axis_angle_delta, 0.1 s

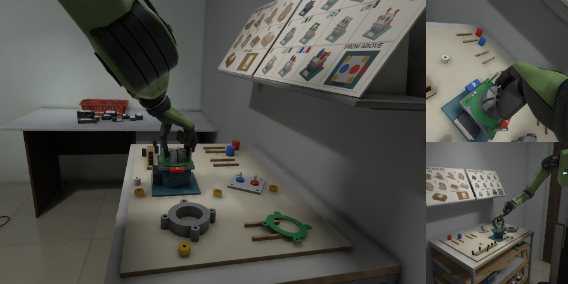R 333 -448 935, -1 0 -100, 41 -91 0, 45, tips 15 16 124, 24 75 125, 6 76 125, -10 43 56. Base. Camera -382 -446 1193, 94 -14 -30, -12 -99 7

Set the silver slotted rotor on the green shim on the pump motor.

position: 0.0 0.1 -0.1; rotation: 0.73 0.68 -0.09 0.1; gripper: 4.5; thumb: 0.0 -0.1 0.0; index: 0.0 0.1 0.0; middle: 0.0 0.1 0.0; ring: 0.0 0.0 0.0
